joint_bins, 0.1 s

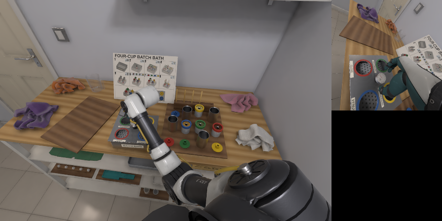R joints 24 3 100 8 -87 -6, 548 -230 140, 1 1 -100, 99 14 1, 52, tips 15 14 124, 24 80 125, 6 80 125, -10 41 65, -21 39 58. Torso joints 450. Base. Head -37 45. Camera 57 -52 695, 57 -43 -70, -60 -80 0

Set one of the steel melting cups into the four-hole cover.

124 142 134 144 127 130 150 128 127 128 128 129 128 128 129 128 128 127 129 128 128 128 128 128 128 128 128 128
